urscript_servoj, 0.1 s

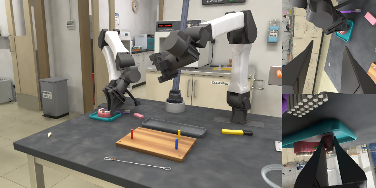R joints 50 -31 154 44 133 70, 228 -234 23, 63 -31 -71, 43 90 -1, 17. L joints 33 4 101 46 28 37, 245 -11 230, -28 -87 -41, 4 42 -91, 52. Camera 1102 282 348, -90 -38 -23, -39 92 0
servoj([0.8734, -0.5425, 2.6928, 0.7632, 2.3221, 1.2284]) # right
rq_move(196) # right
servoj([0.5677, 0.0671, 1.7684, 0.8014, 0.4933, 0.6515]) # left
rq_move(77) # left

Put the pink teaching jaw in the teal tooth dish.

servoj([0.8734, -0.5328, 2.6966, 0.7460, 2.3338, 1.2250]) # right
rq_move(230) # right
